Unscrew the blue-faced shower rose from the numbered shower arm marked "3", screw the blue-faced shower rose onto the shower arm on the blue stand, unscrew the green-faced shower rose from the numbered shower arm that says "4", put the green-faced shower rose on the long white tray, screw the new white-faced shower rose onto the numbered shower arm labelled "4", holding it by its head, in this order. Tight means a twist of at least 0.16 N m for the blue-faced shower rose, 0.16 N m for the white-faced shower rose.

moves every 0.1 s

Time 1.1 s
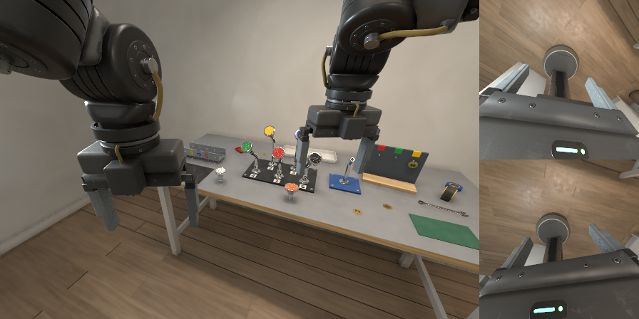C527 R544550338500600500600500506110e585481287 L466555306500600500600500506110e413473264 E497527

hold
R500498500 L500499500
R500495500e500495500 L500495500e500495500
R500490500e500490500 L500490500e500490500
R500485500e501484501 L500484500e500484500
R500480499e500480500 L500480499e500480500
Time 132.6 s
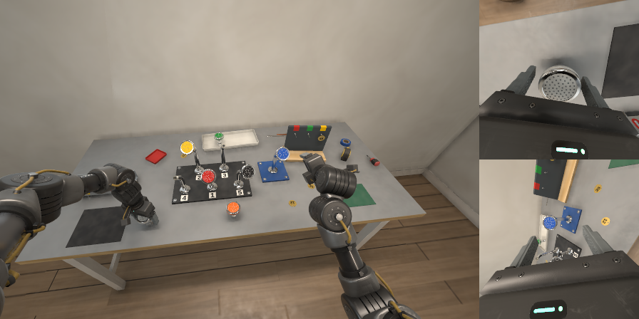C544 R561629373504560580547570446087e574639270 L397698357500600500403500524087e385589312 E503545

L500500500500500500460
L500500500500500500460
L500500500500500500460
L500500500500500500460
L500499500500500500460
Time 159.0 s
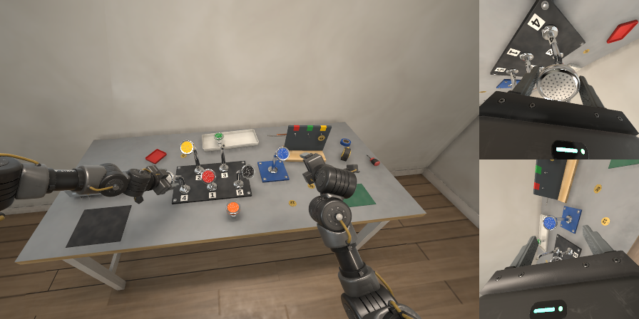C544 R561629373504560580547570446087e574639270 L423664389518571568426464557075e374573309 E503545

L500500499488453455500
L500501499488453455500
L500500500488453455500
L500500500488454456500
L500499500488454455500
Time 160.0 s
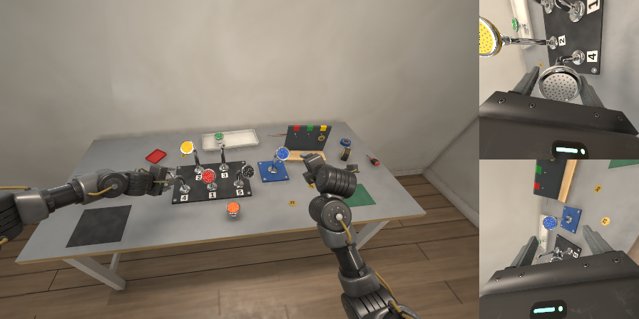C544 R561629373504560580547570446087e574639270 L423664389518571568488571430075e370590298 E503545

L500500500488454455500
L500500500488453455500
L500500500488453455500e503516491
L500499500488453455500
L500499500488454455500
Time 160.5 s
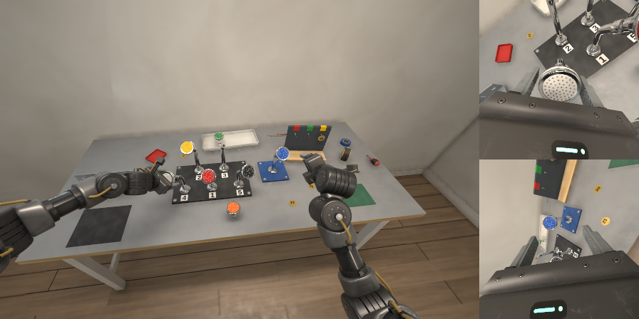C544 R561629373504560580547570446087e574639270 L423664389518571568581529449075e372598293 E503545

L501500500488454455500
L500500500488454455500
L500500500488454456500
L500500500488453456500e510520490
L501500500488454456500
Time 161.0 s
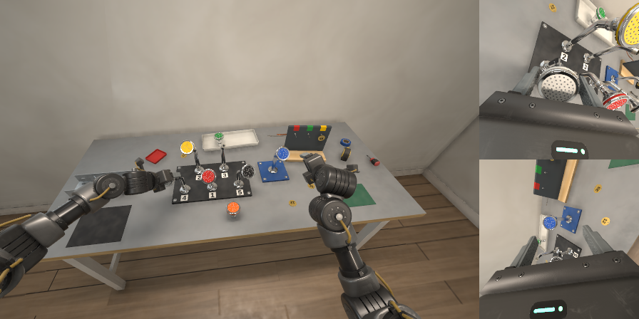C544 R561629373504560580547570446087e574639270 L423664389518571568588457522075e376609288 E503545

L500500500489456458486
L500500499492469470500
L500500499497487488500
L501499501504512512500
L501499501509532531500
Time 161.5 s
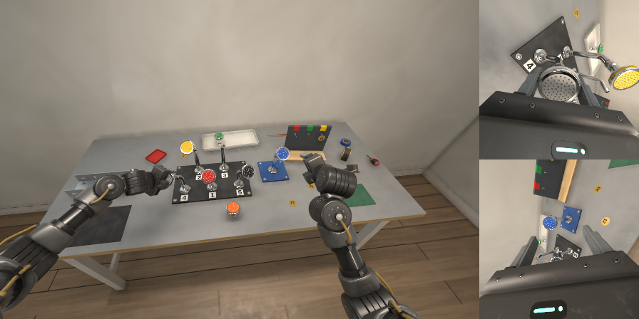C544 R561629373504560580547570446087e574639270 L423664389518571568554435554064e379614286 E503545

L501499501512544542500e485476511
L501499500512547545500
L500499500512547545500
L500499500511547545500
L500499500511546545500
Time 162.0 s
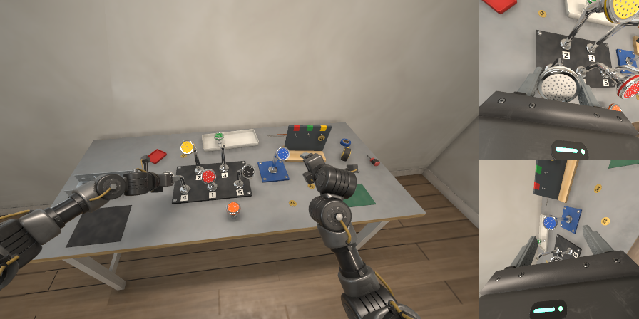C544 R561629373504560580547570446087e574639270 L424664389518570569598491483064e373603291 E503545

L500499500512546545500
L500499500512546545500
L500499500512546545500e495479512
L499499501512547545500
L499499501512547546500
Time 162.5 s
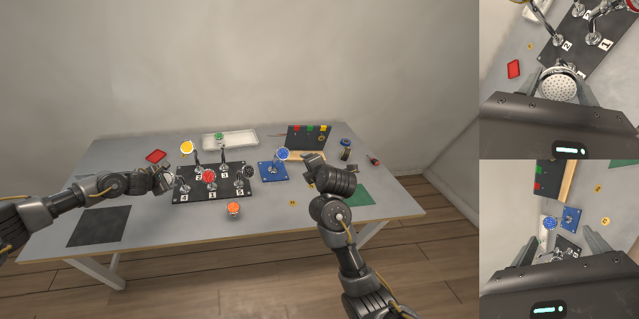C544 R561628374504560580547570446087e574639270 L424664389518571568540558429064e371594296 E503545

L499499501512547546500
L499499501512547546500
L499499501512547545500
L499499501512546545500e501480512
L499499502512546545500
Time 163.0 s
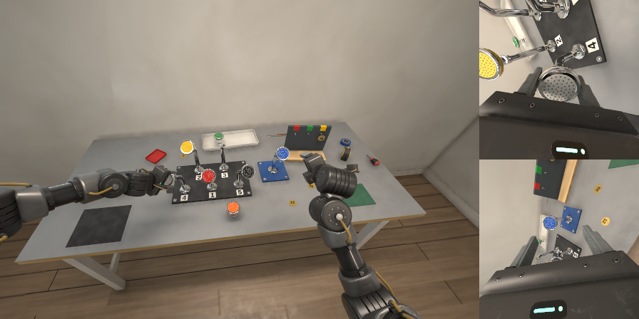C544 R561628374504560580547570446087e574639270 L424664389518571568439563452064e371586301 E503545

L499499502512547545500
L500499502512547546500
L500498502512546545500
L500498502512546545500
L500498502512547545500e507481513
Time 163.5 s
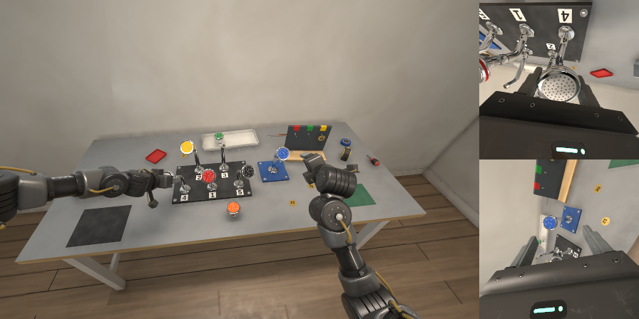C544 R561628373504560580547570446087e574639270 L424664389518571568404500526064e372578306 E503545

L500498502512547545500
L500498502512544542500
L500498501508529528500
hold
L500499501501503503500
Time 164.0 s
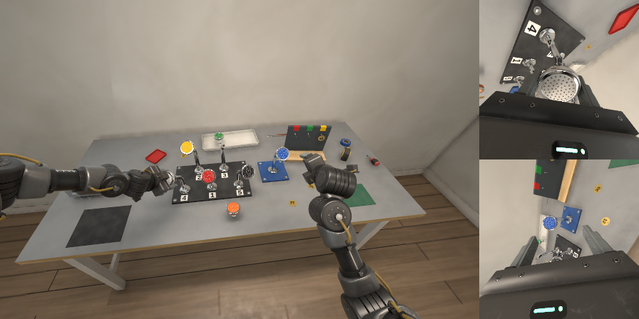C544 R561629373504560580547570446087e574639270 L423665389518571568446449567064e375572310 E503545

hold
hold
hold
L500499501500499500510
L500499501499497497500e501499501
L500499501496484485500
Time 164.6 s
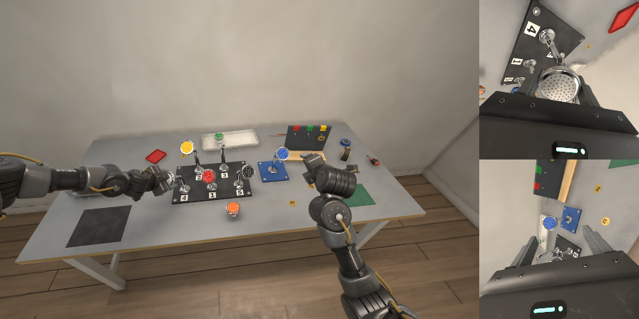C544 R561629373504560580547570446087e574639270 L423664389518571568447449567071e375572310 E503545

L501500500492471472500
L501501499490461463500
L500500500490459461500
L500500499490459461500e494514490
L500500500490460461500
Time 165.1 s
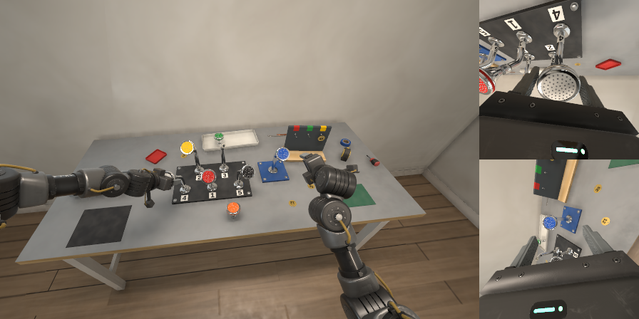C544 R561629373504560580547570446087e574639270 L423665390518571568405493532074e372578306 E503545

L501500500490460461500
L500500500490462463486
L500499500493473474500
L500499500496486487500
L500499500
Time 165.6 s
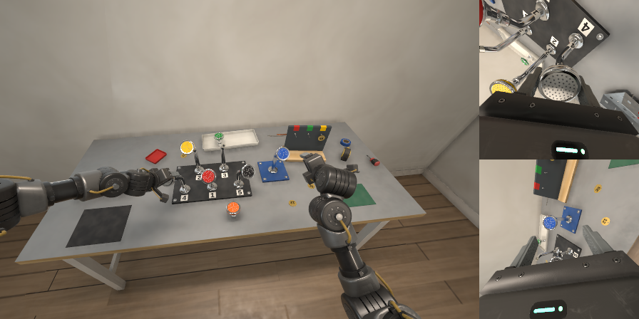C544 R561629373504560580547570446087e574639270 L423664389518571568415546474065e371584302 E503545

L501499500500499499500
hold
hold
hold
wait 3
L500499500501502502500
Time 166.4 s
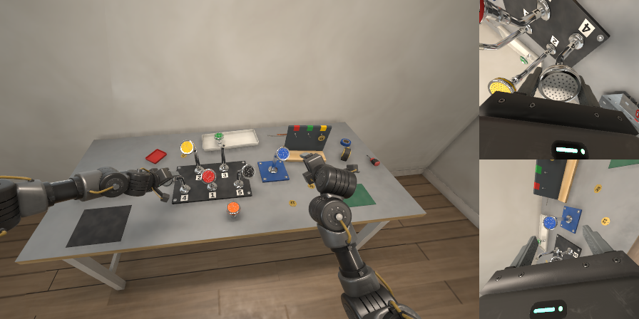C544 R561629373504560580547570446087e574639270 L424664389518571568416547473064e371584302 E503545

L500499500502506506500
L500499500504516515500
L501499500506524523500
L500500500507527525500e503488508
L500500500506524523500
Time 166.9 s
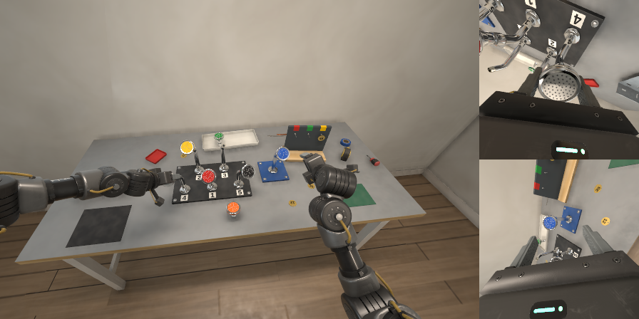C544 R561629373504560580547570446087e574639270 L424664389518571568404528496064e372581304 E503545

L500500500505520519500
L500500500504517516500
L500500500503513513500
L500500500503511511500
L500500500502510510500
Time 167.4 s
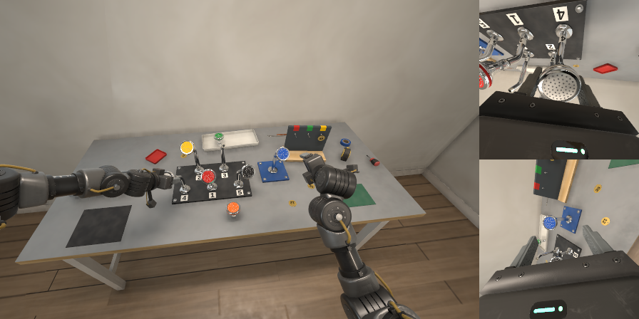C544 R561629373504560580547570446087e574639270 L424664389518571568403500526064e373578306 E503545

L500500500502510510500
L500500500503510510500
L499499500503511510500
L499499500503510510500
L499499500502510509500
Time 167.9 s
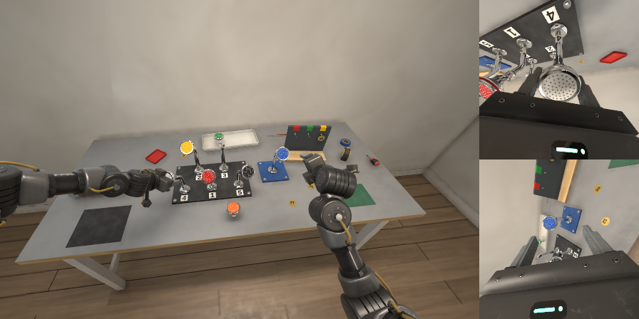C544 R561629373504560580547570446087e574639270 L424664389518571568410483541064e373576307 E503545

L499499500502508507500
L499499500501506506500
L499499500501504504500
L500500500500499499500
hold
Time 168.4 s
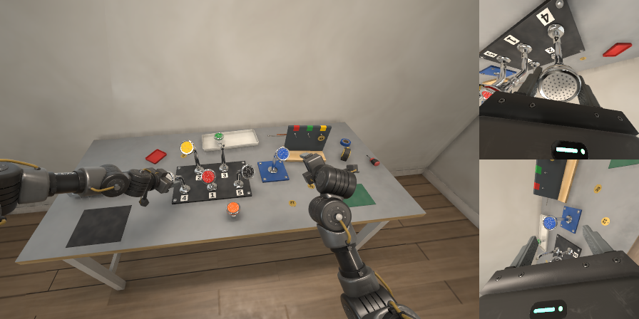C544 R561629373504560580547570446087e574639270 L424664389518571568417474549064e373576308 E503545

hold
hold
hold
L500500500500500500523
hold
hold
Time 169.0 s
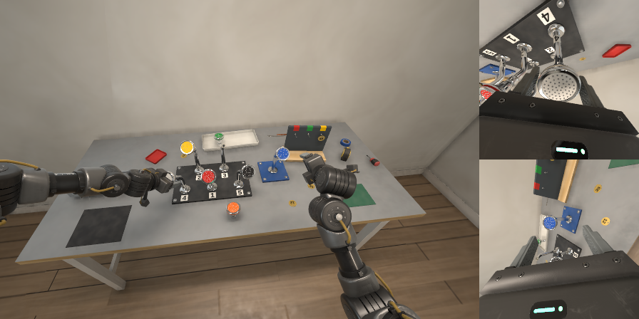C544 R561629373504560580547570446087e574639270 L424665390518571568416475548081e374576308 E503545

hold
L500498498
L498490490
L495480481
L492469470
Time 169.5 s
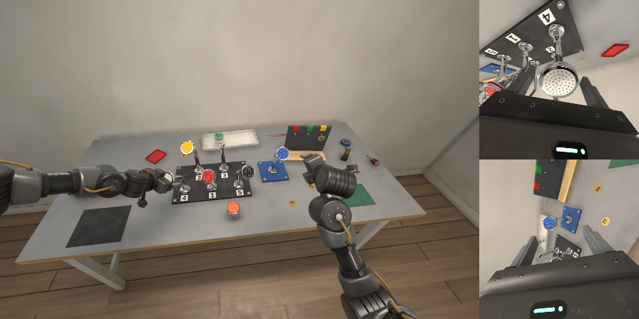C544 R561629373504560580547570446087e574639269 L423661386518571568416475548087e370573305 E503545

L490462463
L489458461
L490459462
L492463467
L494467474
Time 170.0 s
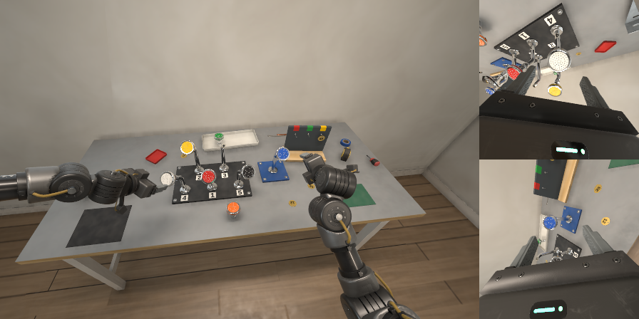C544 R561629374504560580547570446087e574639270 L418643369518570569416475547087e356563292 E503545

L496471482e488483484
L497475489e492483490
L499485495e496489496
hold
L500499500
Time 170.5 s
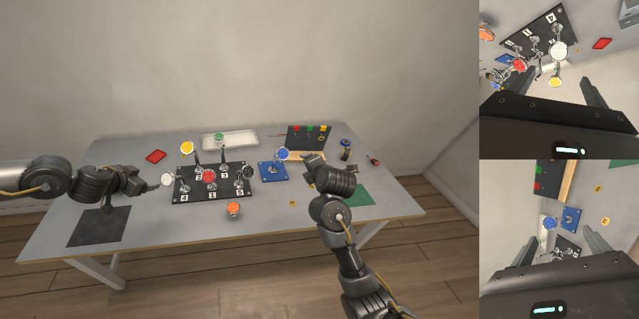C544 R561629374504560580547570446087e574639270 L417633364518571568416475548087e352557287 E503545

hold
hold
hold
hold
hold
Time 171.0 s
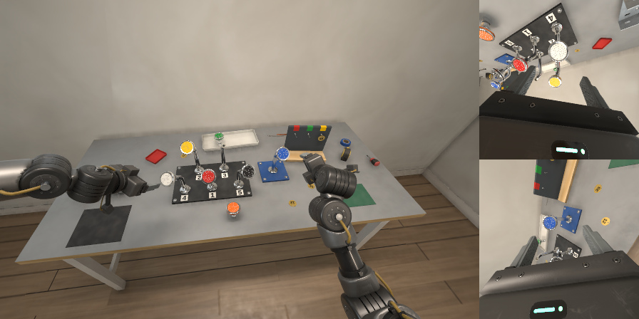C544 R561629373504560580547570446087e574639270 L417633364518571568416475548087e353557287 E503545

hold
hold
hold
hold
hold
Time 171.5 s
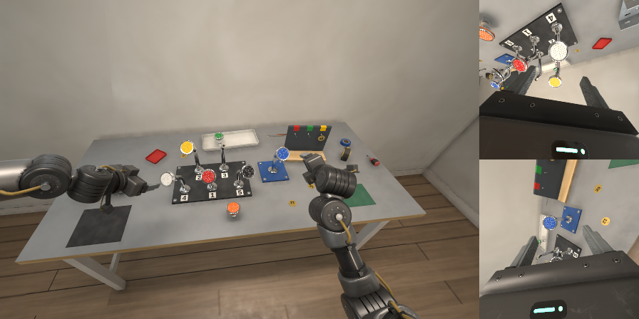C544 R561629373504560580547570446087e574639270 L417633364518571568416475548087e353557287 E503545

done
